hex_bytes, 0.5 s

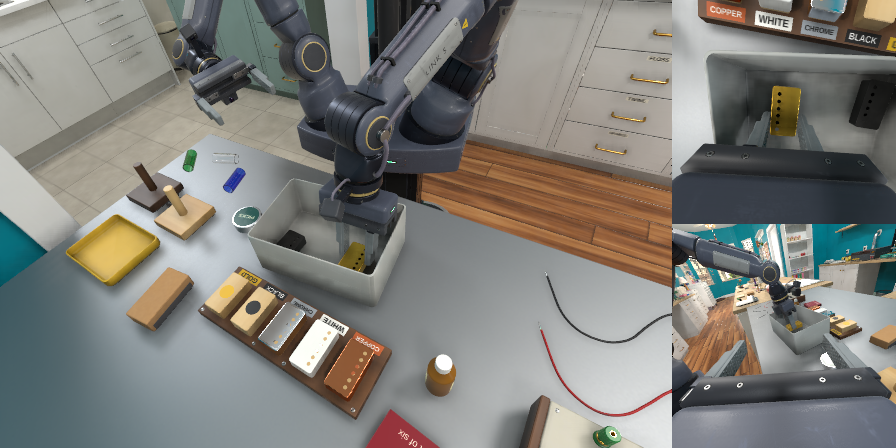R -218 325 635, 62 15 -77, -79 10 -61, 110. L -21 470 363, -9 98 -17, -87 0 49, 37. Camera 502, -9 74 67, 99 12 0

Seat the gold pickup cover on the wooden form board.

8008008008008008000009368844117D9A61815BEC
